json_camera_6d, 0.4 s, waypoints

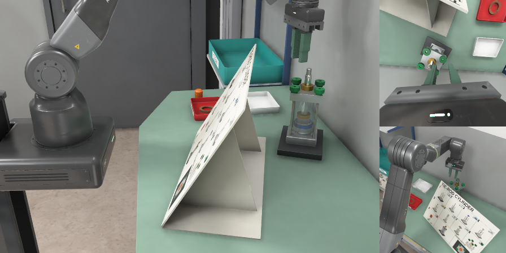R 276 -179 1031, 2 90 44, -26 -42 87, 28. Base. Camera 531, -2 -90 -44
{"arm": {"position": [0.276, -0.179, 1.031], "rotation": [-0.966, 0.127, -0.227, -0.259, -0.417, 0.871], "gripper": 0.028}, "base": [0.000, 0.000, 0.000]}

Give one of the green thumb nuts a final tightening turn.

{"arm": {"position": [0.275, -0.158, 1.041], "rotation": [-0.875, 0.222, -0.431, -0.485, -0.375, 0.790], "gripper": 0.028}, "base": [0.000, 0.000, 0.000]}
